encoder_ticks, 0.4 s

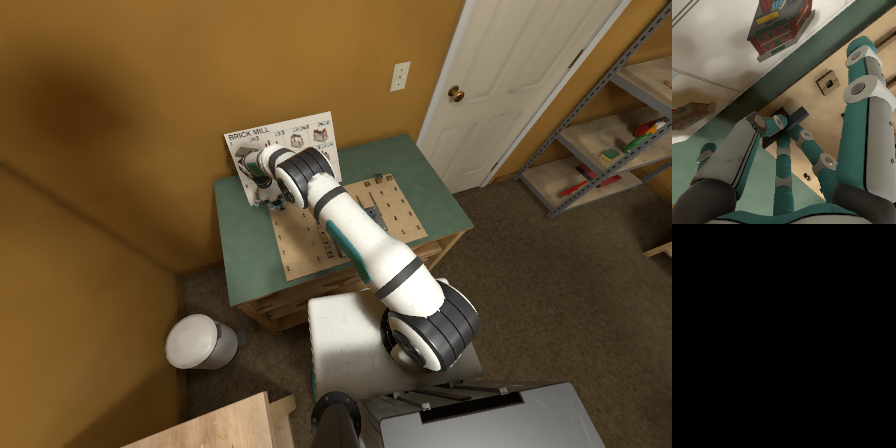R joints -31 74 56 -13 55 -151, 658 309 42, 3 -19 -98, -98 -17 0, 3, tips 0 -8 146, 98 -32 141, 6 8 148, -7 8 147, -99 -32 140. Torso joints 830. Base. Camera 10 179 920, 50 -8 -86, -16 -99 0
1694,2886,2683,1904,2675,327,3,0,-8,146,98,-32,141,6,8,148,-7,8,147,-99,-32,140,830,0,0,2048

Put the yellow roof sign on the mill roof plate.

1699,2808,2779,1900,2657,327,0,0,-1,142,90,-30,144,1,1,143,-1,2,142,-96,-31,143,830,0,0,2048
